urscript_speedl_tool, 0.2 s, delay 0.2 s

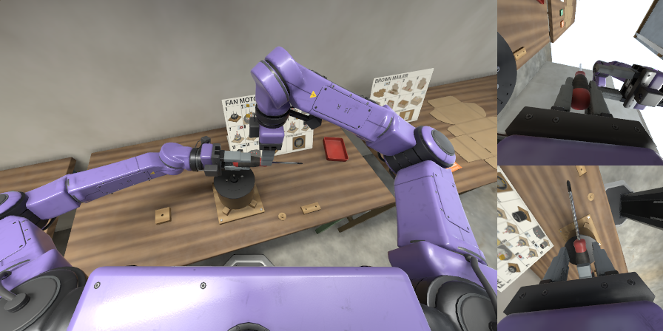R 47 380 282, -1 100 -1, 0 -1 -100, 46. L -7 420 283, 100 6 -1, 6 -100 1, 29. Base. Head 0 57. Camera 721, 0 84 54, 100 0 0

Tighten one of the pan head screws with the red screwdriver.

speedl(in_tool([0.182, 0.035, 0.000, 0.00, 0.02, -1.06]), a=5) # right
rq_move(131) # right
speedl(in_tool([0.007, 0.029, -0.004, 0.66, 0.16, -0.98]), a=5) # left
rq_move(255) # left
set_base([0.000, 0.000, 0.00])
set_head([0.00, 0.00])
